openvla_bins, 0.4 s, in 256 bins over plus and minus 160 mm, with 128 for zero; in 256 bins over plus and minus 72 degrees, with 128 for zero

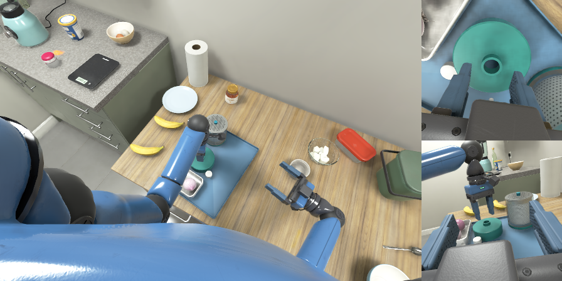R 236 126 738, -78 -60 19, 62 -69 38, 94. L -43 56 918, 0 50 87, 8 -87 49, 52. Base. Camera 917, 0 -49 -87

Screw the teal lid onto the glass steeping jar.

128 128 128 128 128 128 255 128 129 131 128 128 128 141 128 128 128
